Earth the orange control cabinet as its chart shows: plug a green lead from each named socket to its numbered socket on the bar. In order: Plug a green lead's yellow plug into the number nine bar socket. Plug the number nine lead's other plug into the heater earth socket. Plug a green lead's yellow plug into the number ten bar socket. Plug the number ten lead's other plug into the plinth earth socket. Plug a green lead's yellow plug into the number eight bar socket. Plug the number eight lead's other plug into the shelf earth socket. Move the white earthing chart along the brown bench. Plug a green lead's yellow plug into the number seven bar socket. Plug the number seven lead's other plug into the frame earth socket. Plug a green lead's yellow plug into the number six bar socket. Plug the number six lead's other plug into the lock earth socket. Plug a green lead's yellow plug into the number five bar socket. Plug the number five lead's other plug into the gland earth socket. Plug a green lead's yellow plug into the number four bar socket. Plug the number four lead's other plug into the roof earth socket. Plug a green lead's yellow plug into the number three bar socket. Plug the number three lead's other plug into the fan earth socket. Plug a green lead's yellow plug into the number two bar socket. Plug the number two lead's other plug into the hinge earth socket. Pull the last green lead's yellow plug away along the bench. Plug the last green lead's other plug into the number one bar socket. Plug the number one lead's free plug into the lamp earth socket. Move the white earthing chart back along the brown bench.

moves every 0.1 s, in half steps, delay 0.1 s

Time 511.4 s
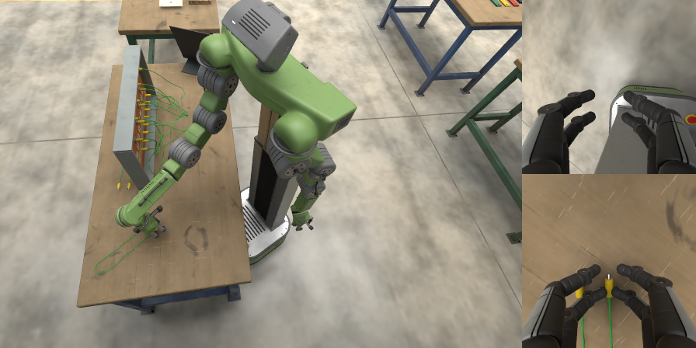C561 R404817353514598515571500430022t518481647i518519646m482510644r482490644e441741404 L589890387529596507423527443040t518528647i518472647m482472647r482528647e568753381

Rm500497499r500503499
Rm500501501r500499501
Rt500499500i500501500m500503501r500497501
Rt500498500i500502500r500497500
Rt500497500i500503500m500504500r500496500
Rt500496500i500504500m500504500r500496500
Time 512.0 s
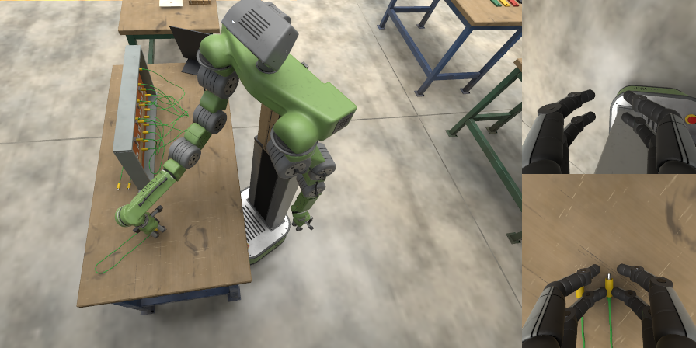C561 R404817353514598515571500430025t518480647i518520647m482512644r482488643e441741404 L589890387529596507423527443040t518528647i518472647m482472647r482528647e568753381

Rt500496500i500504500m500509501r500491502
Rm500509502r500491502
Ri500502500m500508502r500492502
Rm500505502
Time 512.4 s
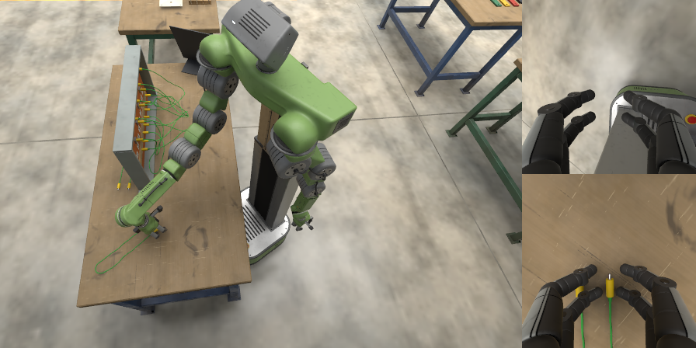C561 R404818353514598515571500430033t518475647i518524647m482521645r482479645e441741404 L589890387529596507423527443040t518528647i518472647m482472647r482528647e568753381

R500494503m500503501r500497501
R500484503
R502472501
R502464501m500501500
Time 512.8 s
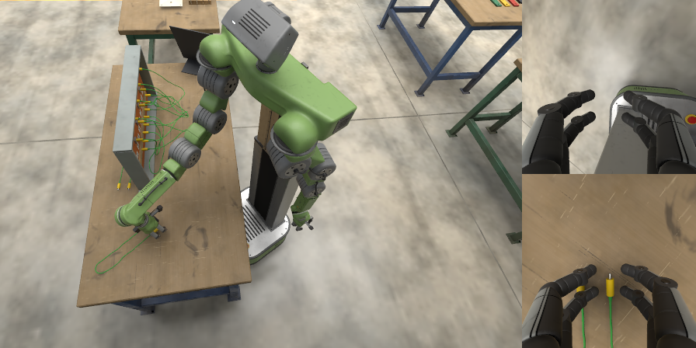C561 R404815353514598515571500430034t518475647i518525647m482524646r482476646e441741405 L589890386529596507423527443040t518528647i518472647m482472647r482528647e568753381

R500462500
R500466503
R500476503
hold
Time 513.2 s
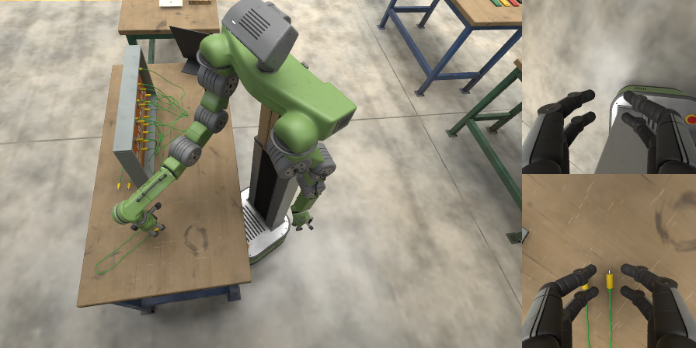C561 R404808353514598514572500430034t518475647i518525647m482525646r482476646e442739405 L589890387529596507423527443040t518528647i518472647m482472647r482528647e568753381

hold
hold
R498510499500496500500t500505500i500495500m500495500r500504500
R495520496501492498500
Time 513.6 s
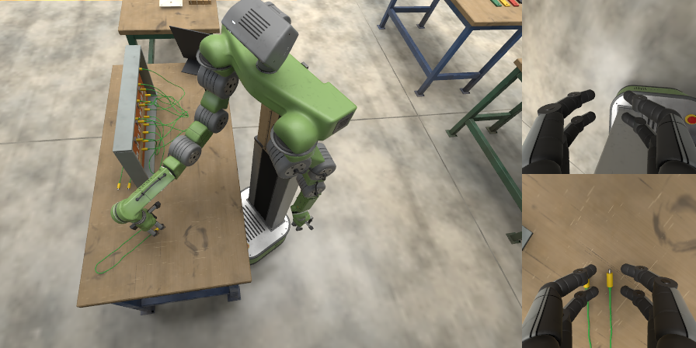C561 R404808353514598515572500431032t518476647i518524647m482524646r482476646e441738405 L589890387529596507423527443040t518528647i518472647m482472647r482528647e568753381

R496530495501490498500t500505500i500495500r500504500
R495536496500492500500t500503499i500496499m500497499r500503499
R497536498499494502500t500506498i500491497m500491497r500509497
R498528499499496502500t500500501i500499500m500499500r500501500
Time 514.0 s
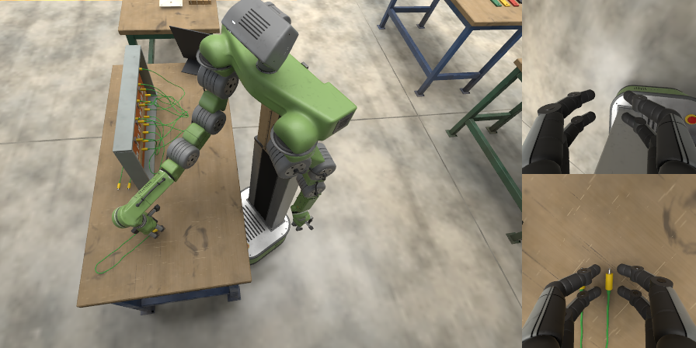C561 R403815352514598517576500435018t518483646i518517646m482518645r482482645e440739402 L589890386529596507423527443040t518528647i518472647m482472647r482528647e568753381

R502520501t500498501i500502501
R500512503
Rt500499500
R500506503m500502501r500498501
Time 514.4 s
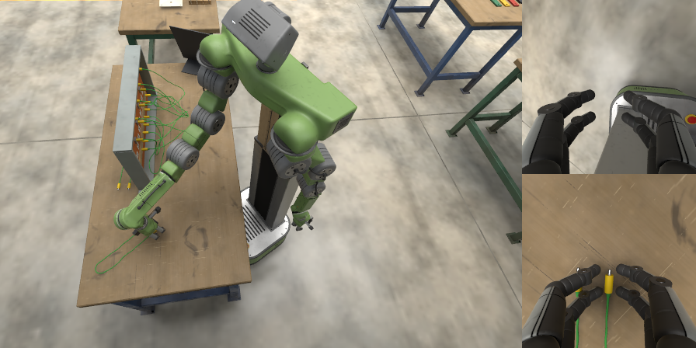C561 R403818352513598516577500436022t518481647i518519646m482517645r482483646e439740402 L589890387529596507423527443040t518528647i518472647m482472647r482528647e568753381

hold
Rm500503502r500497502
R500504503501500498500
R502502504
R502500507m500504502
R502500507r500496502
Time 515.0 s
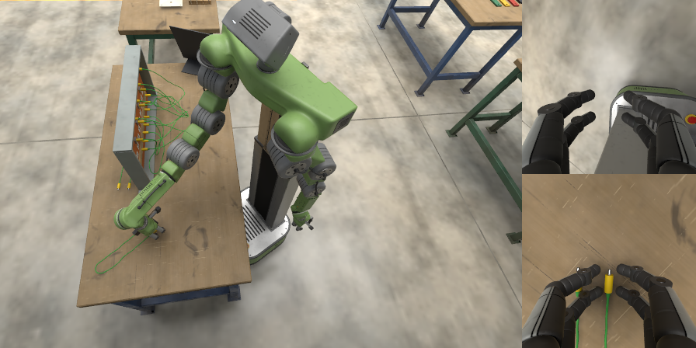C561 R403818352513598516577500436022t518481647i518519646m482518646r482482646e440740402 L589890387529596507423527443040t518528647i518472647m482472647r482528647e568753381

Rm500504501
Rr500497501
hold
Rm500496500r500504500
Rm500493498r500507498
hold
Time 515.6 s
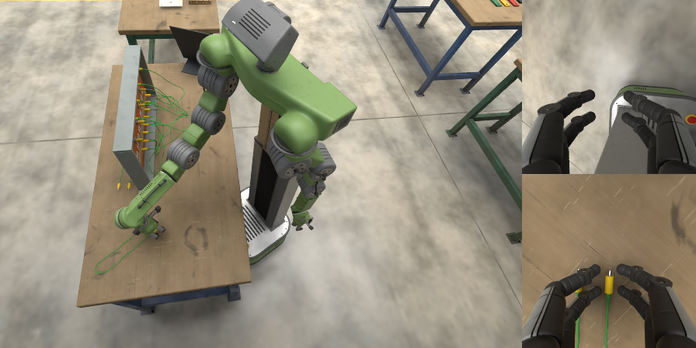C561 R403817352513598516577500436022t518481647i518519646m482519647r482482647e440740402 L589890387529596507423527443040t518528647i518472647m482472647r482528647e568753381

hold
Rm500498499r500503499
Rr500503499
Rr500504499
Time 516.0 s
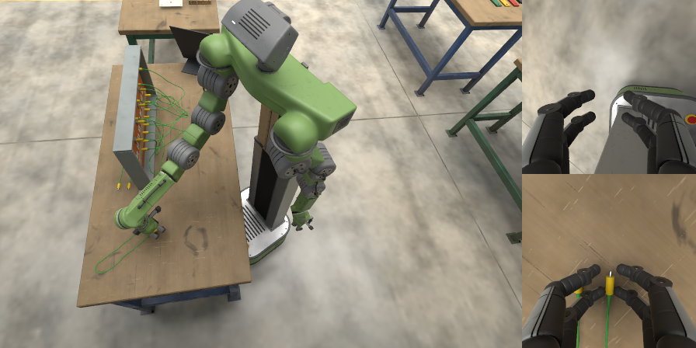C561 R403818352514598517577500436022t518481647i518519646m482514645r482487645e440740402 L589890386529596507423527443040t518528647i518472647m482472647r482528647e568753381

Rm500498499r500504498
Rm500496499r500504498
Rm500495498
Rr500504499
